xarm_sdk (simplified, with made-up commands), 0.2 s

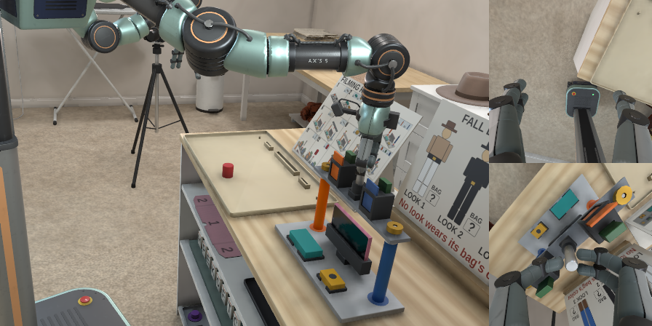R 450 -700 235, 7 6 -100, 85 52 9, 17, tips 0 -18 130, 12 16 130, -12 16 130. L 566 181 217, 0 0 -100, 0 -100 0, 126, tips 0 75 145, 12 -74 147, -12 -74 147. Base. Camera -321 -1269 643, 57 71 -41, 80 -60 8
right.set_servo_cartesian([450.1, -700.1, 234.9, 175.0, -0.9, 121.7])
right.set_gripper_position(112)
right.move_thumb(0.0, -17.8, 129.8)
right.move_index(11.5, 15.8, 130.2)
right.move_middle(-11.5, 15.9, 130.0)
left.set_servo_cartesian([565.8, 180.7, 217.2, 180.0, -0.2, 0.0])
left.set_gripper_position(850)
left.move_thumb(0.0, 75.1, 145.5)
left.move_index(11.5, -74.1, 146.5)
left.move_middle(-11.5, -74.1, 146.5)
base.move(0.0, 0.0, 0.0)

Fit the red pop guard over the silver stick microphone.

right.set_servo_cartesian([449.7, -700.7, 238.3, 175.0, -0.9, 121.7])
right.set_gripper_position(117)
right.move_thumb(0.0, -18.1, 129.9)
right.move_index(11.5, 16.4, 130.2)
right.move_middle(-11.5, 16.0, 130.0)
left.set_servo_cartesian([565.8, 180.8, 217.1, 179.9, -0.3, 0.0])
base.move(-0.1, 0.0, 0.0)
